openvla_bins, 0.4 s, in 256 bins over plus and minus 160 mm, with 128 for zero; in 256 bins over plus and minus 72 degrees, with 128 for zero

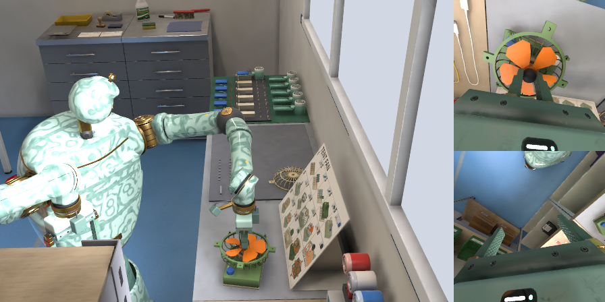R -377 247 1261, 3 86 51, 63 -41 66, 110. L 53 272 1510, 4 86 51, 3 -51 86, 25. Base. Camera 1113, -3 -86 -50

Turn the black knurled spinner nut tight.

128 128 128 128 128 128 255 128 129 129 131 195 168 0 128 128 128
